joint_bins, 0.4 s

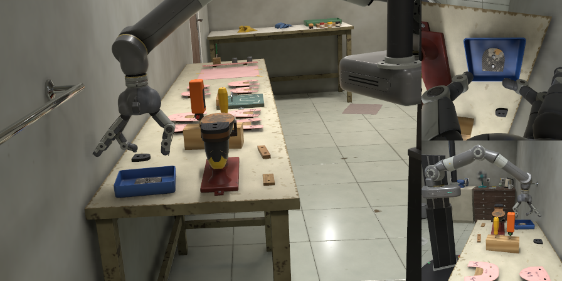R joints -63 63 0 62 -18 66 -23, 384 629 104, 0 -1 -100, 37 93 -1, 61, tips 0 -53 176, 30 125 157, 0 31 160, -30 121 160. Torso joints 840. Base. Camera -993 926 518, 91 -32 -28, -35 -93 -8

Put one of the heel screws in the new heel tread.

129 143 129 117 129 123 129 54 128 141 114 128 128 128 128 122 128 128 128 128 128 128 128 128
